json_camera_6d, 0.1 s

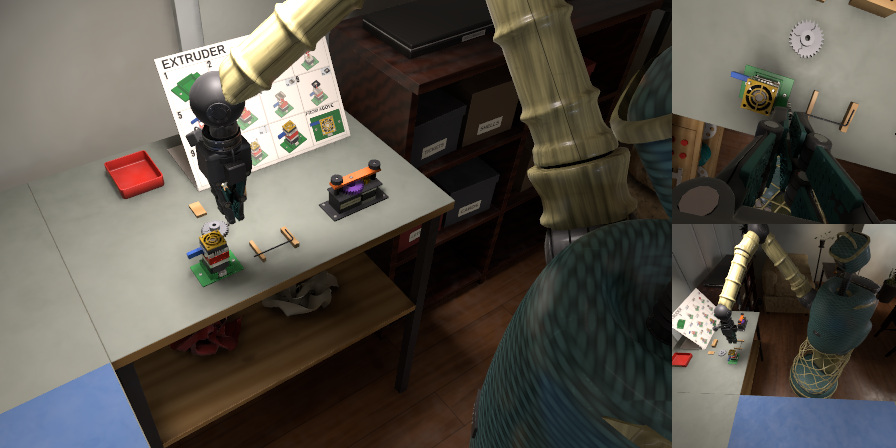R -194 -30 1103, -3 72 69, 83 -37 43, 5. Base. Camera 895, 2 -73 -68
{"arm": {"position": [-0.194, -0.030, 1.103], "rotation": [-0.562, -0.585, 0.585, 0.827, -0.369, 0.425], "gripper": 0.005}, "base": [0.000, 0.000, 0.000]}

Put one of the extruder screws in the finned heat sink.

{"arm": {"position": [-0.193, -0.011, 1.075], "rotation": [-0.562, -0.580, 0.589, 0.827, -0.373, 0.421], "gripper": 0.000}, "base": [0.000, 0.000, 0.000]}
